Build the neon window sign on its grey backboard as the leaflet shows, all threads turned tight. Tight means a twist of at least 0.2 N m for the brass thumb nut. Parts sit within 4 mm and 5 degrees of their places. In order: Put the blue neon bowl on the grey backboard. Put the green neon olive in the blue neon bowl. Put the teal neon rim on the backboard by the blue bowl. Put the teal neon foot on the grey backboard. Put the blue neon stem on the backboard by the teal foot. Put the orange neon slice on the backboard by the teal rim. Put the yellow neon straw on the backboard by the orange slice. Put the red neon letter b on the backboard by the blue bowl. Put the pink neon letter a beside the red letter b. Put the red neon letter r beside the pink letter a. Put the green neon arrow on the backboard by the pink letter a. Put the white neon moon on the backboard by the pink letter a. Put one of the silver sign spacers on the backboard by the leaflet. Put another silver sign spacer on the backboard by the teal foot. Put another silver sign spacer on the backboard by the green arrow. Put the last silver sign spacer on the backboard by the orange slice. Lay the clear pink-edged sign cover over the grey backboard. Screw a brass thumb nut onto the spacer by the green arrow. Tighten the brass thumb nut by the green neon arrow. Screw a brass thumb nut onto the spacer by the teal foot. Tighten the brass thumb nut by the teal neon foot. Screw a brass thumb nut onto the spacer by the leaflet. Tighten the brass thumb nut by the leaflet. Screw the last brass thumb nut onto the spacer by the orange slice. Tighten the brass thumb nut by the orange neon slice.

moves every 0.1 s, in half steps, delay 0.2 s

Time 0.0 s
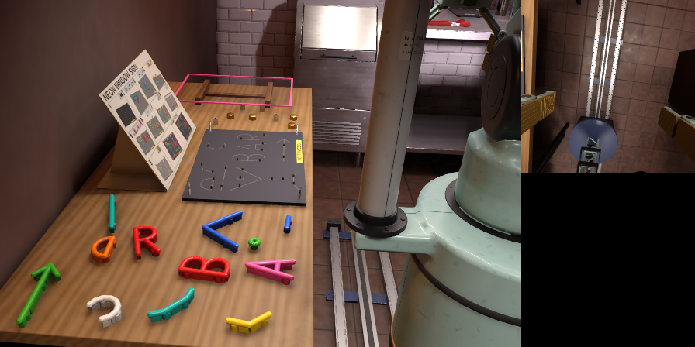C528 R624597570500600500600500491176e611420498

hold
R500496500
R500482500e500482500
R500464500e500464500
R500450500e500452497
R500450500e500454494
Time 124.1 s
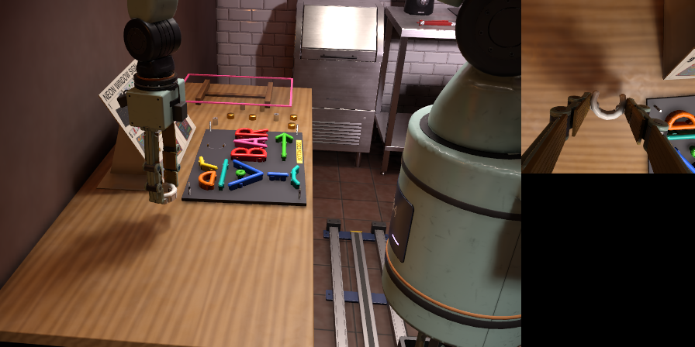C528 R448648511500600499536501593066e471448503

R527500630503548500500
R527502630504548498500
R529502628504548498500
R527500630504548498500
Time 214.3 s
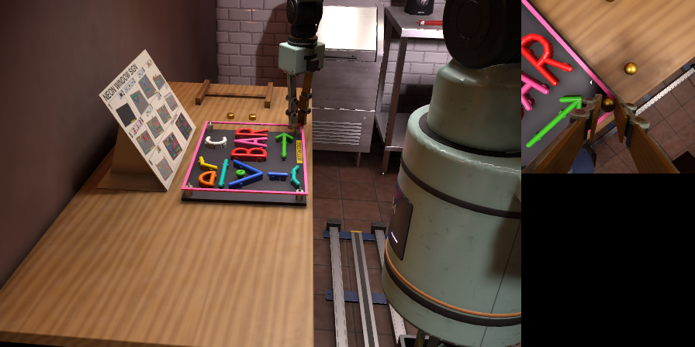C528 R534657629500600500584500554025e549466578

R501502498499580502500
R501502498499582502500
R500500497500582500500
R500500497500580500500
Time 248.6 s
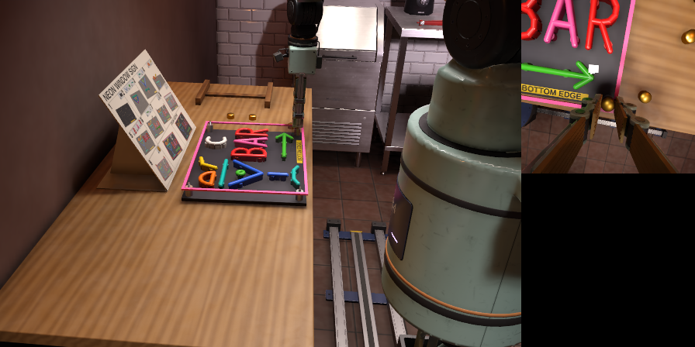C528 R534657629500600500503500600025e549466578

R501500498500582500500
R500500497500584500500
R500500497500582500500
R500500497500582500500
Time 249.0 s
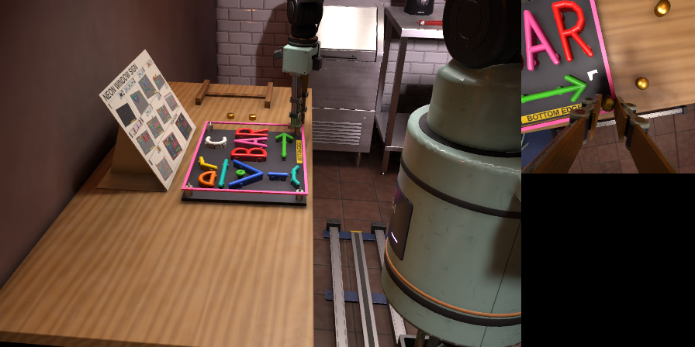C528 R534657629500600500547500588025e549466578

R501500498500582500500
R501500498500582500500
R501500498500584500500
R500500497500584500500
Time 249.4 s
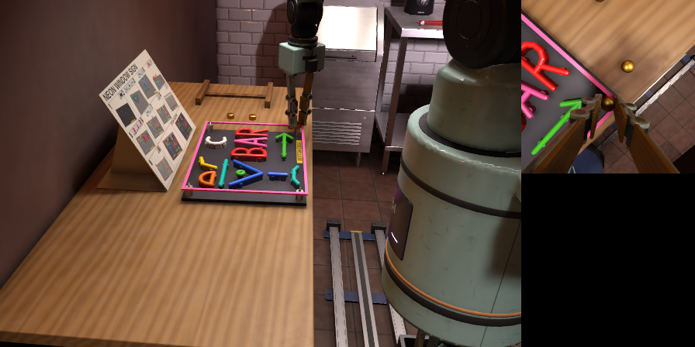C528 R534657629500600501589500545025e549466578

R500500497499582502500
R500500497499582502500
R501500498499582502500
R501500498500582500500
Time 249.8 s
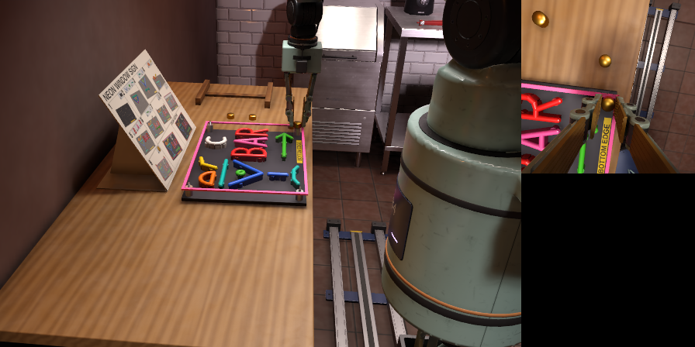C528 R534657629500600501599500486025e549466578

R501500498500584500500
R498498499499584502500
R498498499499582502500
R501498498500582500500
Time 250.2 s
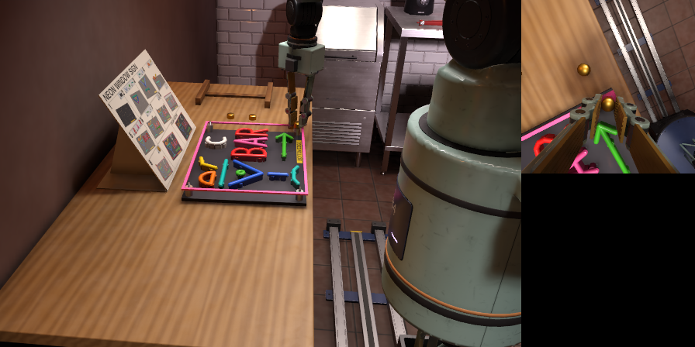C528 R534657629500600501573500432025e548466578

R501498498500584500500
R501500498500584500500
R501500498500584500500
R501500498500568500500
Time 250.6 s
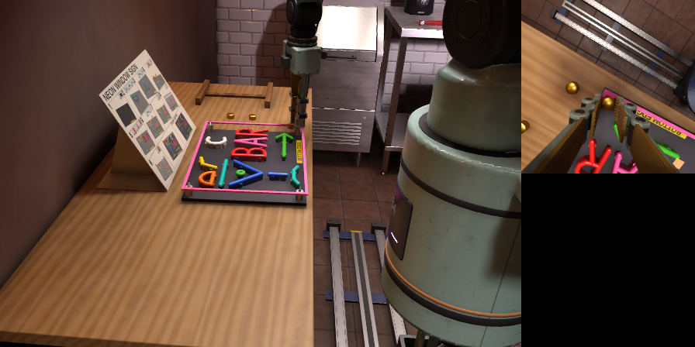C528 R534657629500600500521500402026e548466578

R501500498500534500500
R501500498500510500500
hold
R498500499
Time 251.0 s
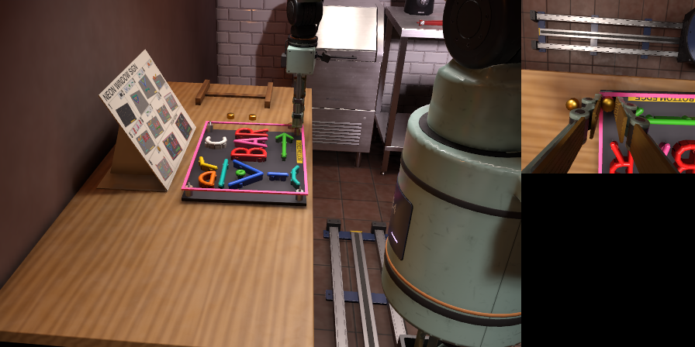C528 R534657629500600501483501401025e549466578

R498500499500514500500
R498500499500546500500
R500500500499564502500
R501500498499546502500
